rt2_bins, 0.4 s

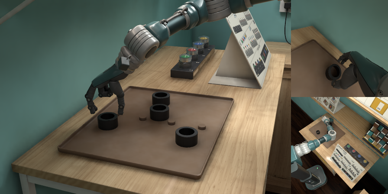R 500 -622 56, 0 -1 -100, 41 -91 1, 65, tips 15 7 125, 24 87 126, 6 87 125, -10 40 66, -22 39 59. Base. Camera 1167 64 494, -71 -58 -39, -62 78 -3

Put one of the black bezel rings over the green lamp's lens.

0 128 127 114 128 128 128 82 128 128 128 128 128 128 128 128 128 128 128 128 128 128 128 128 128 128
